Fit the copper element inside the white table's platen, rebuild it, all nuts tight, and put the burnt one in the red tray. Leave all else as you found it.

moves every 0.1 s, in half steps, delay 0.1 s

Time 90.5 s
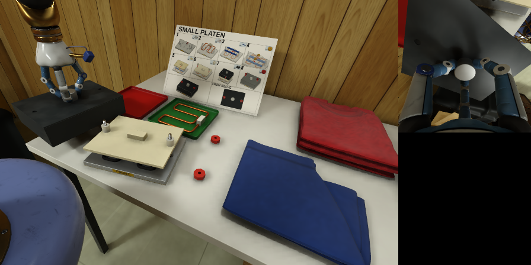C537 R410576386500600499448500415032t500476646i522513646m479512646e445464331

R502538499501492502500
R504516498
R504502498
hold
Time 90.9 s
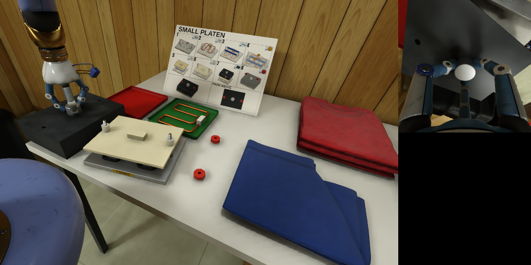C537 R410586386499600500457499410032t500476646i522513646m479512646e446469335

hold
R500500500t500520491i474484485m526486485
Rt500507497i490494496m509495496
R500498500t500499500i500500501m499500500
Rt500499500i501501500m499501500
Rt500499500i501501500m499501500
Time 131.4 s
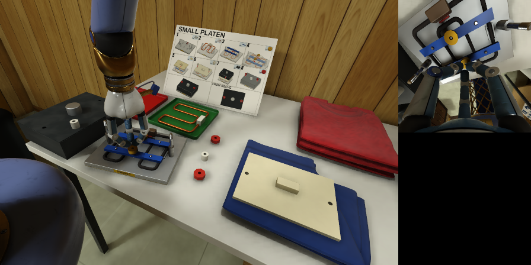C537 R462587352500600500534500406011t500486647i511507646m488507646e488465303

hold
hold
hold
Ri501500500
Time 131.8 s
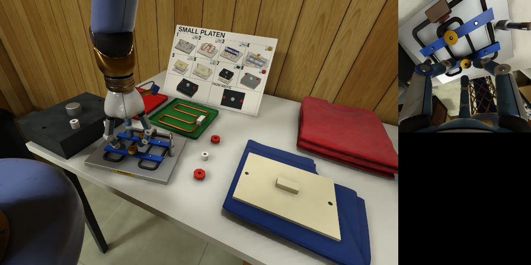C537 R462587352500600500534500406038t500473647i523514647m477514646e488465303

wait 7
Rt500502499i498499499m502499499
Rt500504499i495497499m504497499
R500506500500526500500t500501500i499499500m501499500
R502516499500572500500t500502499i497498499m503498499
R501524497501604502500t500499501i501501501m499501501
R501526497503614501500
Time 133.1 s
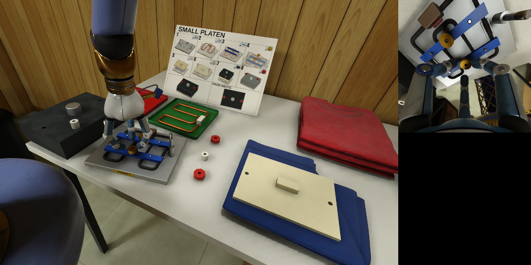C537 R462588352500600499510499401032t500475646i521512646m479512646e486464304

R501520497500616500500
R502510499500616500500
R500502500500616500500
R499498498500616500500
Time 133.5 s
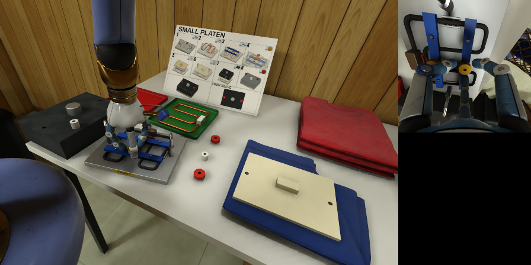C537 R462593352499600500431499427034t500475647i522513647m478513647e479462310

R500498500500616500500
R500500500500616500500
R500500500500616500500
R500498500500616500500
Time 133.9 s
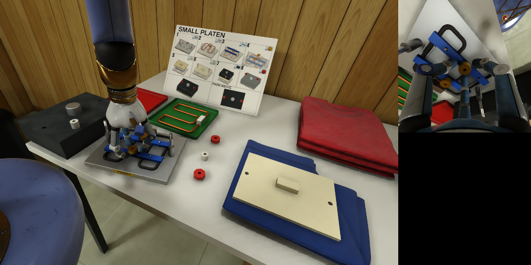C537 R462593352500600500400500506034t500475647i522513647m478513647e470458313

R500498500500616500500
R500500500500614500500
R500500500501614502500
R500500500501616502500
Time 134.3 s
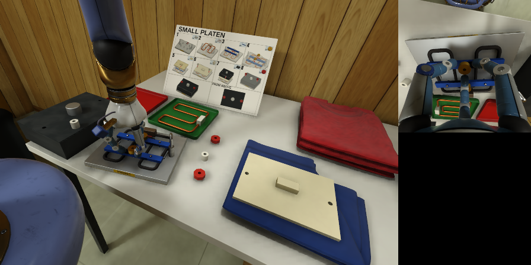C537 R462593352500600500440500580034t500475647i522513647m478513647e462456316

R500500500500616500500
R498500501500614500500
R499500498500614500500
R501498497500616500500
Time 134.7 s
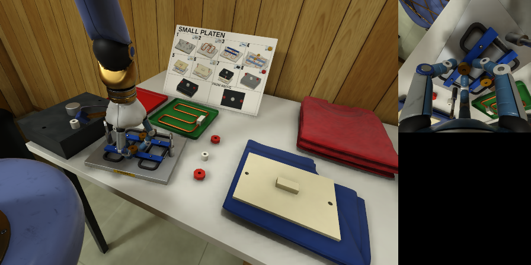C537 R462593352500600500522500598034t500475647i522513647m478513647e455455319

R500498500501616502500
R500500500501614502500
R500500500500614500500
R500500500500616500500
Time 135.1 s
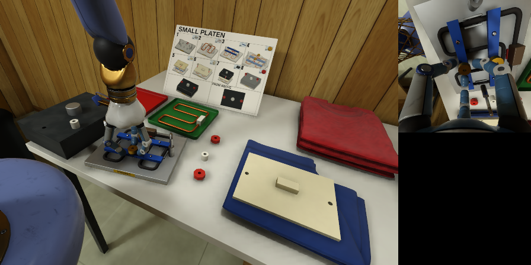C537 R462593351500600500589500546034t500475647i522513647m478513647e448455321

R500500500500616500500
R500500500500614500500
R499500498500614500500
R499500498500616500500
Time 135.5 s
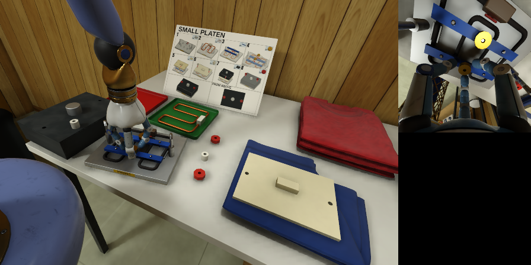C537 R463593352500600500592500462034t500475647i522513647m478513647e441456324

R500500500500616500500e471508509
R500500500500614500500
R500500500500614500500
R499500498500616500500
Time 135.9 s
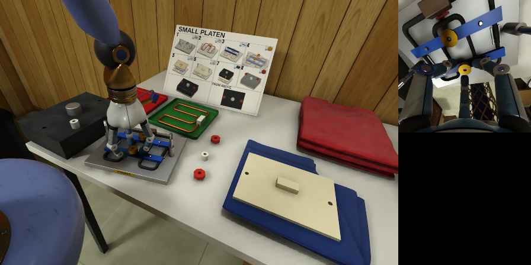C537 R463593352500600500531500405034t500475647i522513647m478513647e434458326

R500500500500590500500
R500502500500544500500
hold
hold
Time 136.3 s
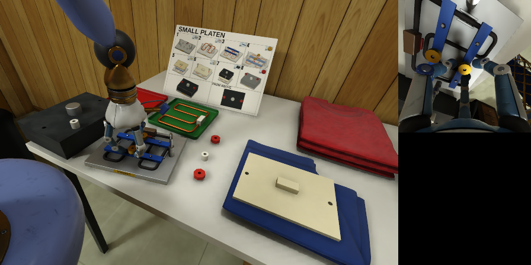C537 R462593352500600500469500405034t500475647i522513647m478513647e428460328

hold
Rt500505500i495497500m504497500
hold
Rt500506500m505497500
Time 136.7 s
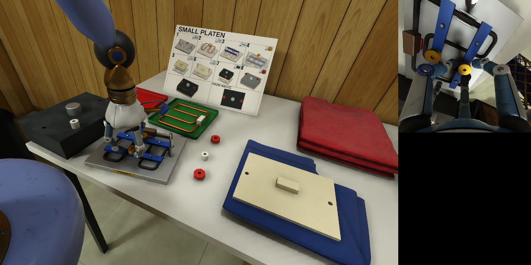C537 R462593351500600500469500405030t500477647i520512647m480512647e428460328

Rt500506500i495497500m505497500
Rt500505500i495497500m505498500
Rt500500499i499499500m505497500
Rt500505498i494496497m505497498
Rt500511495i487492492m512493493
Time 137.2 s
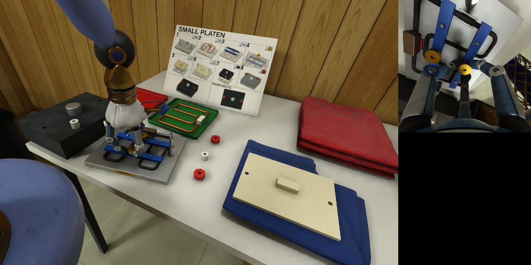C537 R462593351500600500469500405022t500481647i517510648m484509648e428460328

Rt500515493i482489489m516491489
Rt500512495i485491492m513493492
R502498499500474500500i486491492
R502498499500428500500
R502498499500396500500
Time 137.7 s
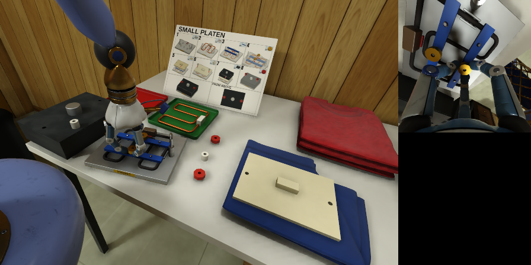C537 R463593351500600500483500401019t500482647i515510647m485508646e428460327

R502498499500384500500t500513494i485489491m515492492
R501498502500384500500t500514493i484488490m517491490
R501496502500384500500t500516492i482487489m519490489
R501496502500384500500
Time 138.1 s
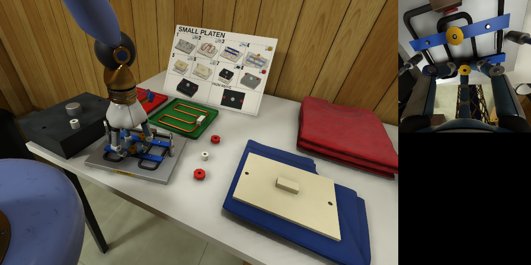C537 R463593351500600499563500423019t500483646i515510646m485508646e436458325

R501498502500384500500
R501496502500384500500i483486489
R501496502500384500500
R501496502500386500500
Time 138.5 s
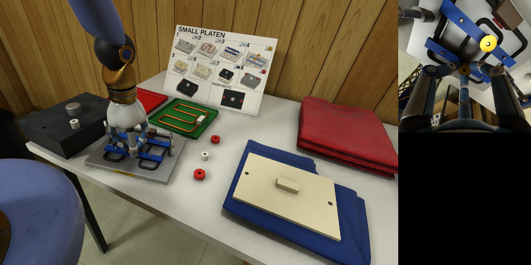C537 R463593351500600499600500499019t500483646i514510646m485508646e443456323

R502496504500386500500
R500496504500384500500
R499496503500384500500i485486489
R499496503500384500500
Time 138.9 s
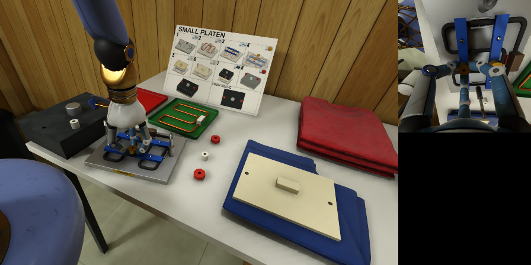C537 R463593352501600499566500575019t500482647i514510646m484508646e450456321

R499496503500384500500
R499496503500384500500
R499496503500384500500
R498496501500386500500
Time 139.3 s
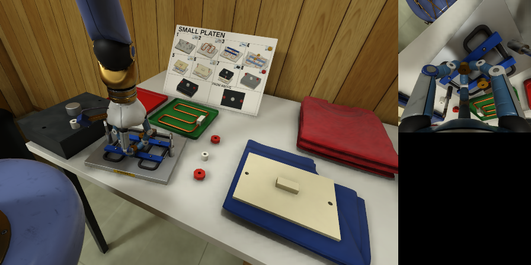C537 R462593352501600500485500599019t500482647i514509646m485508646e457456318

R498496501500386500500
R498496501500384500500
R498496501500384500500
R500496500500384500500
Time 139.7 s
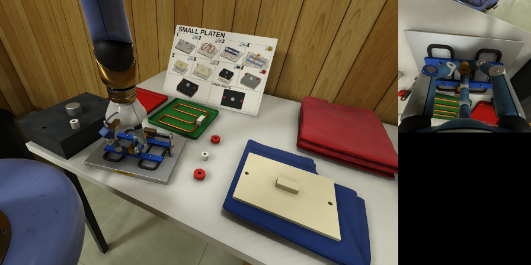C537 R462593352500600500415500553019t500482647i515509646m486508646e464457316

R500496500500384500500
R499496498500384500500
R499496498500384500500
R502496499500384500500i482486489m516490490
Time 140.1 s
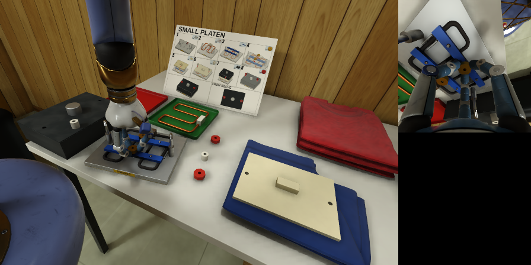C537 R462593352500600500405500469019t500482647i516509647m486509646e472459312

R502496499500386500500
R502496499500386500500
R502496499500384500500
R502498499500384500500m517489489
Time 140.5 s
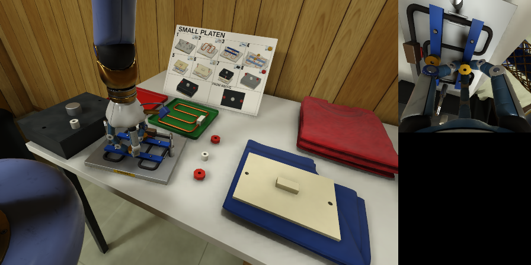C537 R462593352499600500462499408019t500483646i516509647m486509646e481463309

R503498501500384500500
R503496501500410500500e530520484
R501496502502456499500
hold
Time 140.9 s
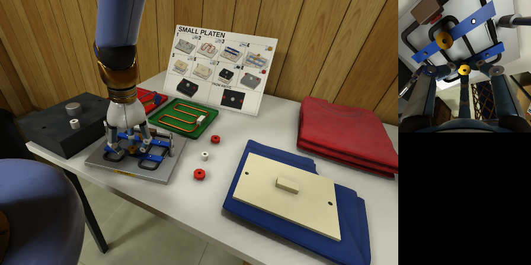C537 R462593351500600499532500405019t500483647i514510647m485509646e489468306

R501496502500500500500
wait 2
Rt500512494i488489492m514491492
Rt500504499i496496498m505497498
Rt500499500i501500500m499500500
